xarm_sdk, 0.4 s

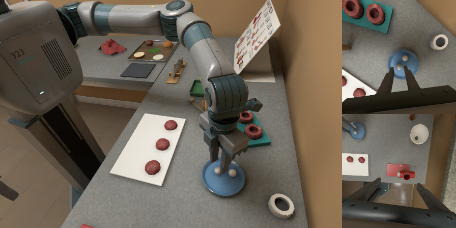R 463 -408 1182, 0 0 -100, 0 -100 0, 128. L 709 -26 916, -1 0 -100, 79 -61 0, 35. Base. Camera 760 -347 1420, -37 64 -67, 91 40 -12
right.set_servo_cartesian([462.7, -408.2, 1181.6, -179.9, 0.1, 0.0])
right.set_gripper_position(850)
left.set_servo_cartesian([709.0, -25.6, 916.0, -179.7, 0.2, 52.2])
left.set_gripper_position(230)
base.move(0.0, 0.0, 0.0)

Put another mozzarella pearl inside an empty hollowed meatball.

right.set_servo_cartesian([462.6, -408.0, 1181.7, -180.0, 0.1, 0.0])
left.set_servo_cartesian([708.9, -25.7, 910.7, -179.9, -0.1, 52.2])
base.move(0.0, -0.1, 0.0)
